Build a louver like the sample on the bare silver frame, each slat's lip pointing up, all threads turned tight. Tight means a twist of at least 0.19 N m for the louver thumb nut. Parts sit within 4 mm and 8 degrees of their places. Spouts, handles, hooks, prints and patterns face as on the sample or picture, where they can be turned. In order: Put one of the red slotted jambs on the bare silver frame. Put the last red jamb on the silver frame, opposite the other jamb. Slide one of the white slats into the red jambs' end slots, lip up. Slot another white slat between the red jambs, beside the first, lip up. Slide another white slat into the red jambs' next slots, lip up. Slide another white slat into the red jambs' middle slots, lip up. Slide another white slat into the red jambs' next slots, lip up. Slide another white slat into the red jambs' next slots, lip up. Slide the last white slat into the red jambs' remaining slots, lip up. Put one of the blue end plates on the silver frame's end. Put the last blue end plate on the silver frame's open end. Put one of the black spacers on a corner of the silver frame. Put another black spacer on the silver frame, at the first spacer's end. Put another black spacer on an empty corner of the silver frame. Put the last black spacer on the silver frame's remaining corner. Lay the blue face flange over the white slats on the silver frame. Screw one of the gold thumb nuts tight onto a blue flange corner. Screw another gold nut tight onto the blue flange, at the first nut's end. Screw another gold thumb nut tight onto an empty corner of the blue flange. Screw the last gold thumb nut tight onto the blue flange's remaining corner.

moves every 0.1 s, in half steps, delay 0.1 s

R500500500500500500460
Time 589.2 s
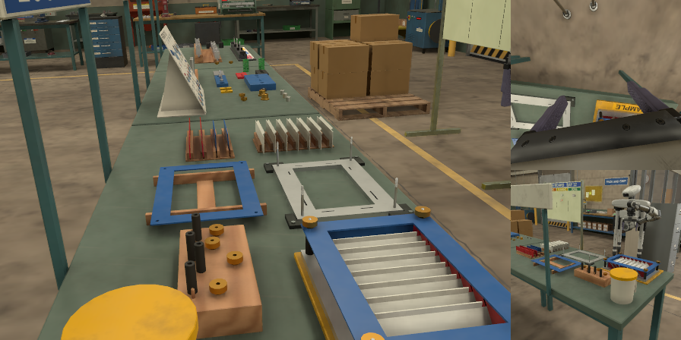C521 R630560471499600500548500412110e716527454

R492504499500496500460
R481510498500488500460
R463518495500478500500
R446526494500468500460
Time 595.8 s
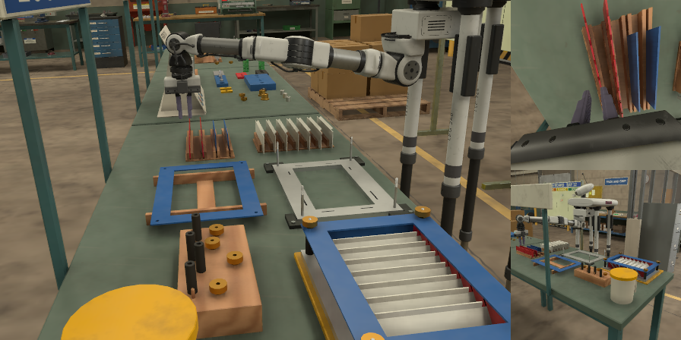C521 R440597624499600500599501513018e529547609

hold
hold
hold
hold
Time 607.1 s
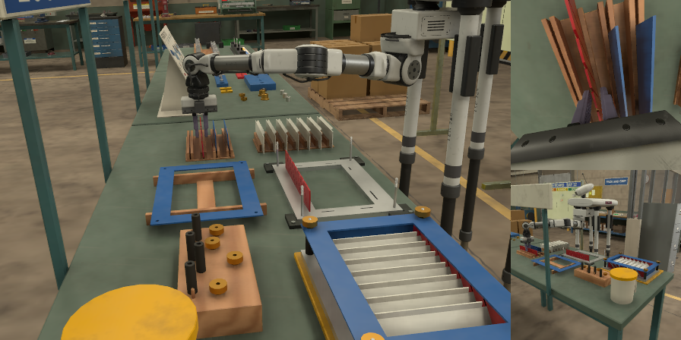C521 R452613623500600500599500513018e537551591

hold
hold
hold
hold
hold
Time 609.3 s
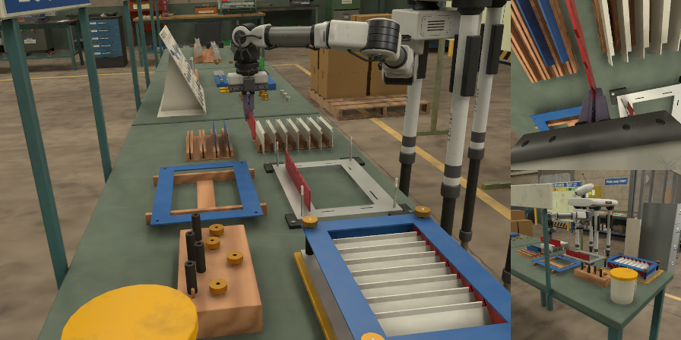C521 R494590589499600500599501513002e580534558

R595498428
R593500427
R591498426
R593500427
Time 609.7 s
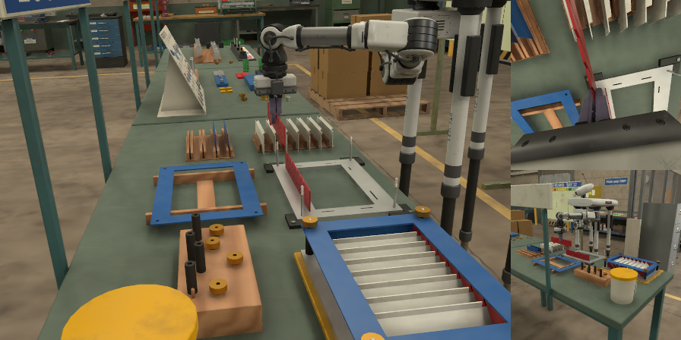C521 R513590574499600500599501513002e601534552

R593498427
R593498427
R593498427
R591498426
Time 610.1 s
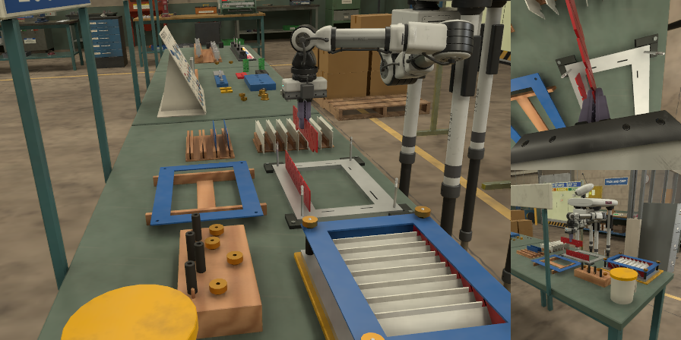C521 R532590559499600500599501513002e622536551

R591500426
R593500427
R592506429
R584518432
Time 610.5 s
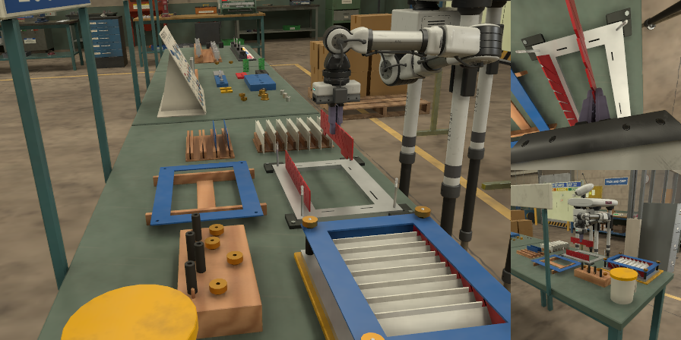C521 R550590544499600500599501513002e641539553

R561550450e549528513
R534578471e529534504
R514578489
R503558497
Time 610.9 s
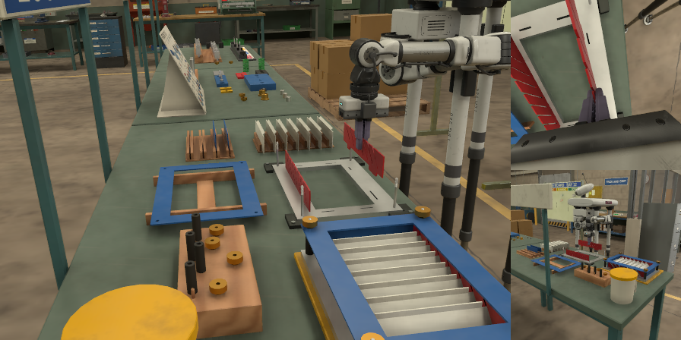C521 R563600533500600500599500513002e651545556

R500530500
R499514502
hold
hold
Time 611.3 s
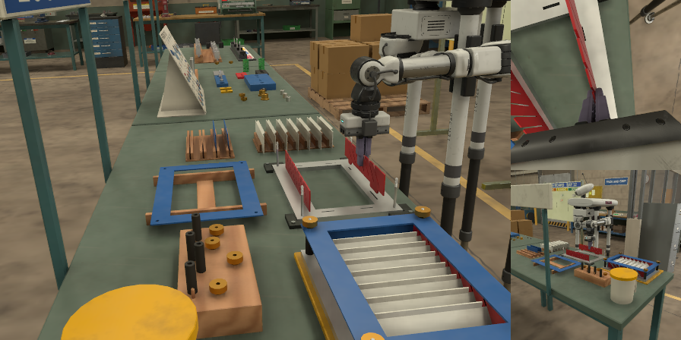C521 R564608532500600499599500513002e652549555

hold
R500506500
R500516500
R500520500
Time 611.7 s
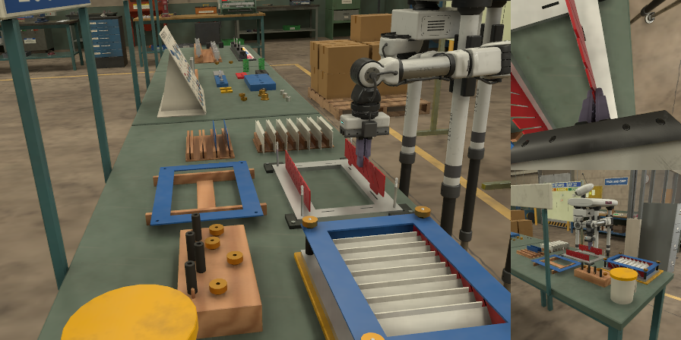C521 R564609532500600499599500513002e652549555

R500518500
R500516500
R500514500
R500508500
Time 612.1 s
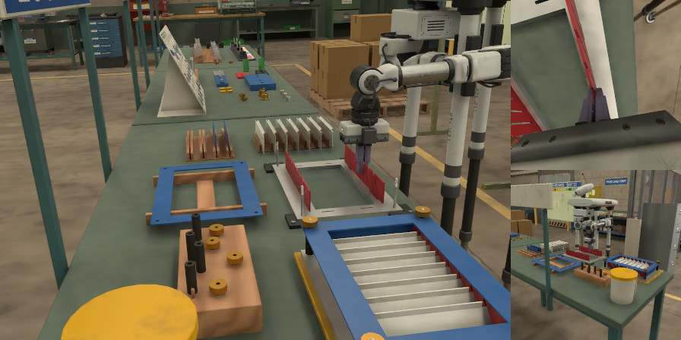C521 R564613532500600499599500513002e652551555

hold
hold
R500500500500500500511
hold
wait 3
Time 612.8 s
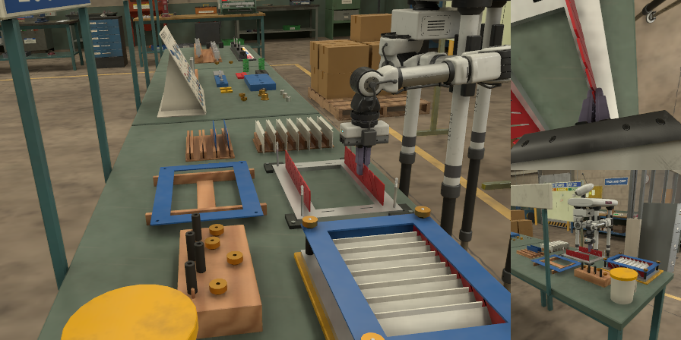C521 R564614532500600499599500513004e652552555

hold
R500498500
R500480500
R499458502
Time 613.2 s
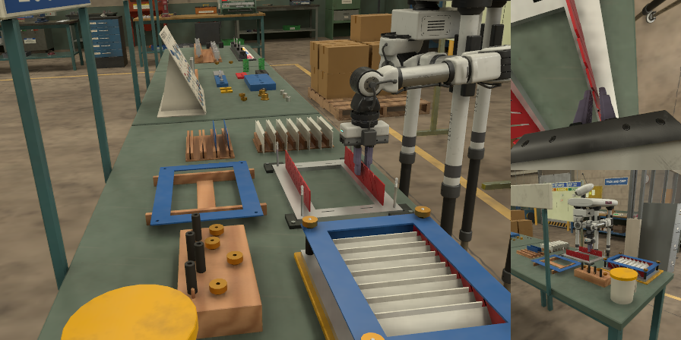C521 R564614532500600499599500513013e652552555

R499434506500494500500
R497424512501486498504
R494444524501474498500
R489474535501464498500
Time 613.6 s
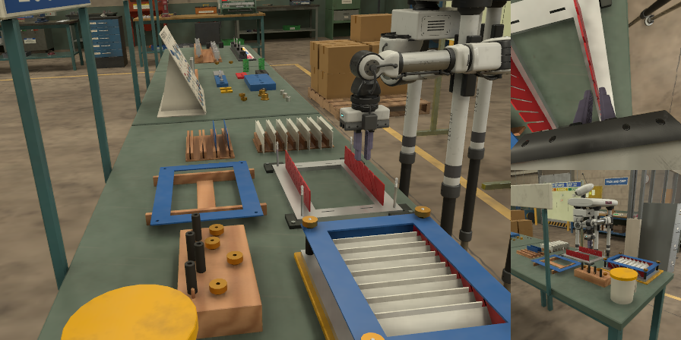C521 R564602534500600500598500517013e652546556

R488496543501460498500
R488498543501460498500
R489498541502460496500
R489498541502458496500
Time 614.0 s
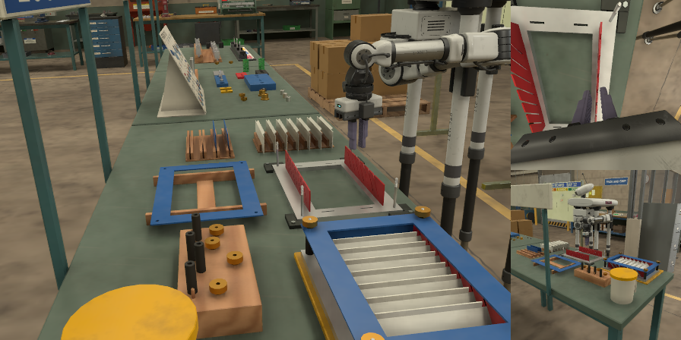C521 R561599541501600500591499542017e650541557

R489500541501458498500
R488500543501458498500
R489498541503460499500
R486498542503460499500
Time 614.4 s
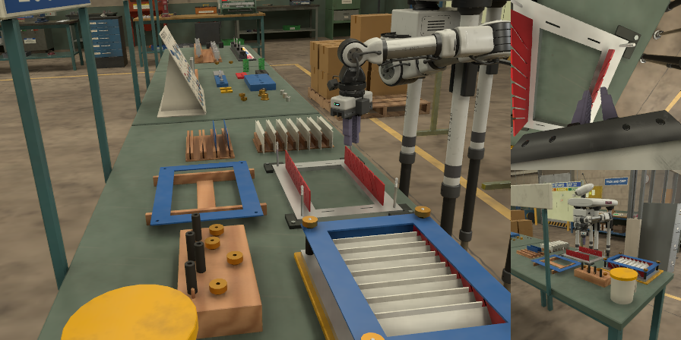C521 R559599550503600501574497567017e648537557

R487498540503460499500e490506493
R488498543503458499500e489514491
R489498541503458499500e490508493
R488498543503460499500
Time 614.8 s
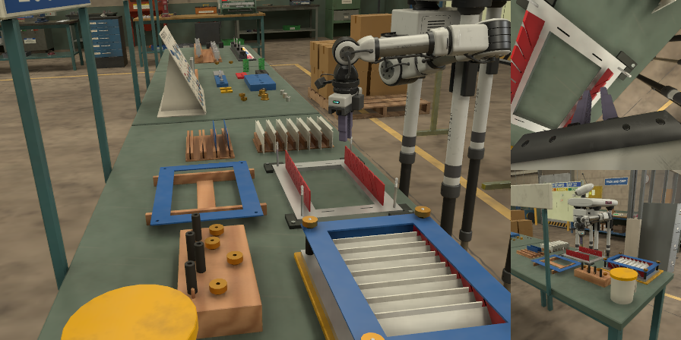C521 R557598558503600504552495585017e646537556

R486498542503460499500e488494497
R486500542503458499500e487514490
R487500540503458499500e487514490
R487498540503460499500
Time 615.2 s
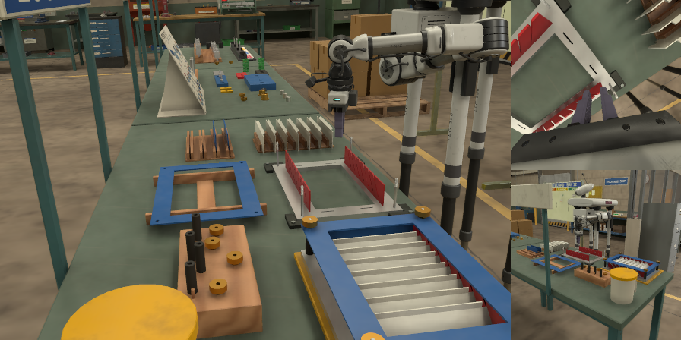C521 R554598567502600506526493596017e643536555

R487498540503460499500
R489498541502458501500
R488500543502458501500e487508494
R486498542502460501500e487516490
